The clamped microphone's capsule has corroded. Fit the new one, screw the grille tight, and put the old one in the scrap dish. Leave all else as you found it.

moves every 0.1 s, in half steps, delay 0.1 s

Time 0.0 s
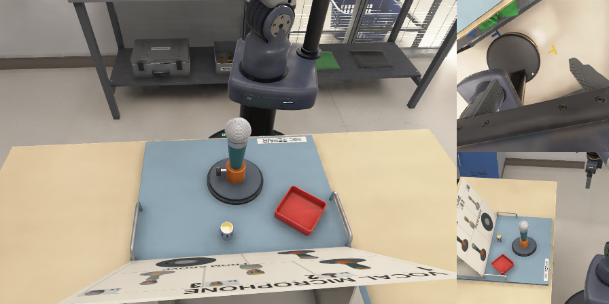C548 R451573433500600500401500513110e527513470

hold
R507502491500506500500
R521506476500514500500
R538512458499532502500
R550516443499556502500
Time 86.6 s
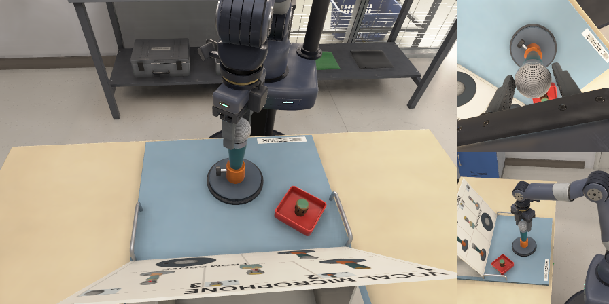C548 R506612359500600500548500588060e524521436

R500498500500392500500
R500500503500392500500
R500500503500392500500
R499498502500392500500
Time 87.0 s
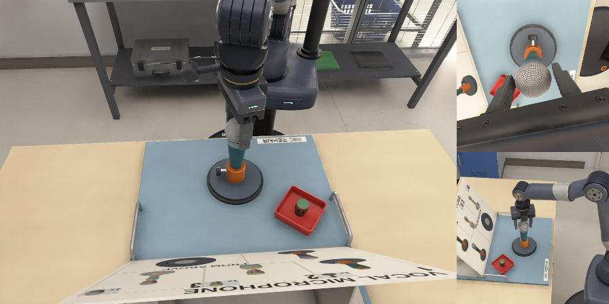C548 R506612359500600500457500590060e524521436

R499498502500390500500
R499500502500392500500
R499500502500390500500
R499498502499392502500
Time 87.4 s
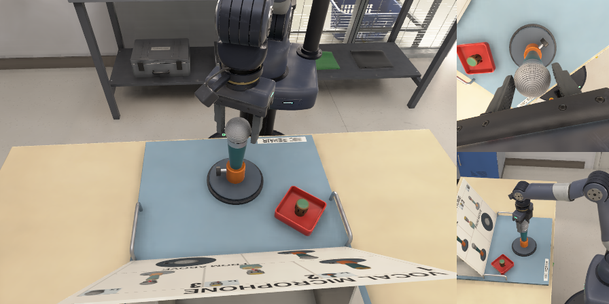C548 R506612359500600500408500539060e524521436

R500498500499390502500
R502498501502392501500
R500500503502392501500
R499500502500390500500
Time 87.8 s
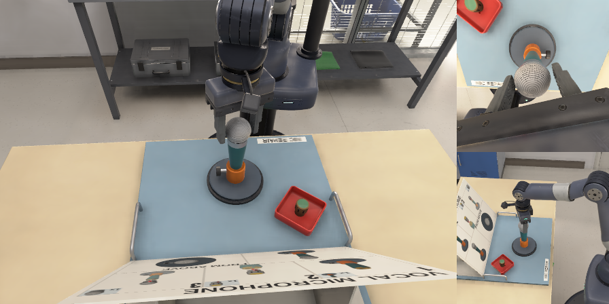C548 R506611359500600500409500459060e524521436

R499498502500392500500
R499498502500390500500
R499498502500390500500
R499500502500392500500
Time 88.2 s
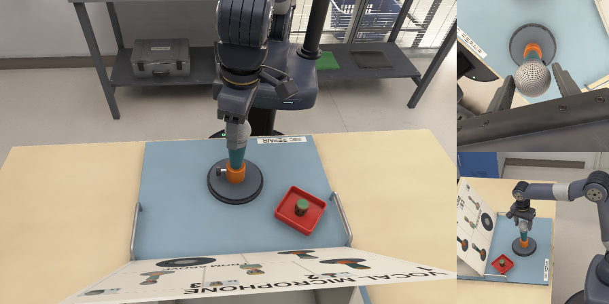C548 R506611359500600500481500402060e524521436

R502500501500394500500
R502498501500406500500
R499498502499428502500
R499500502499460502500
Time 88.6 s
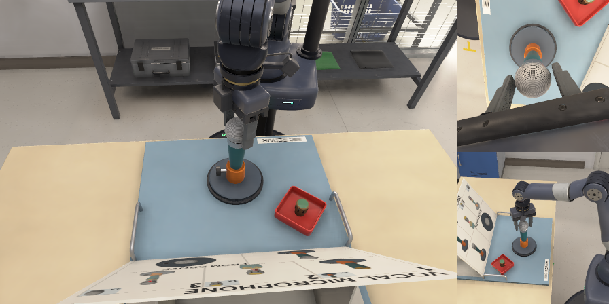C548 R506611359500600501555500417060e524521436

hold
hold
R499498502500502500460
R499498502500500500460
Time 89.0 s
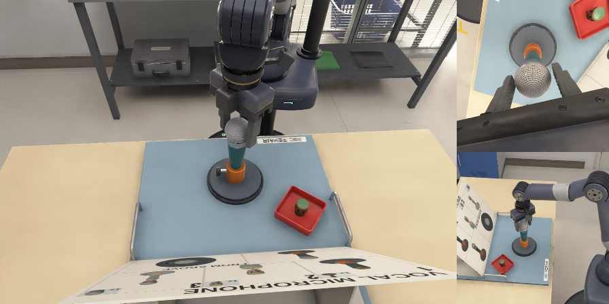C548 R506612359499600500569500428060e524521436

R499498502500500500460
R499500502500500500460
R499500502498504499490
R499500502498528499490
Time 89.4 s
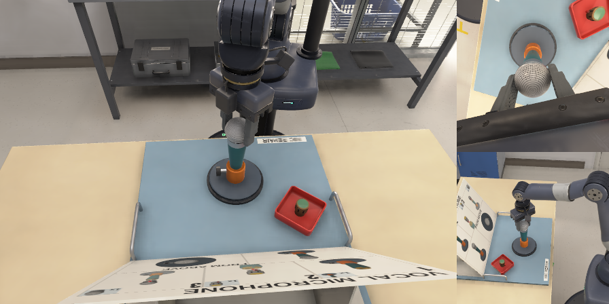C548 R506611359499600500569501428049e524521436

R499498502500554500490
R499498502500580500500
R499498502498598499500
R499498502498608499500
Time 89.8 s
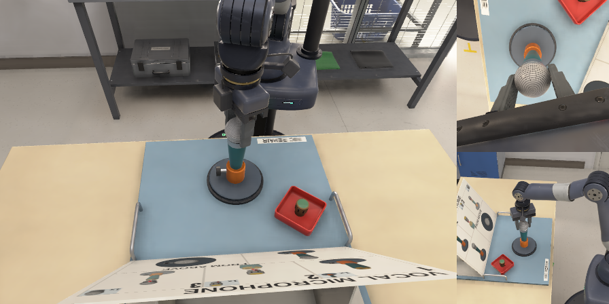C548 R506612359500600500546500411049e524521436

R499498502498610499500
R499498502500610500500
R499498502500608500500
R499498502498610499500
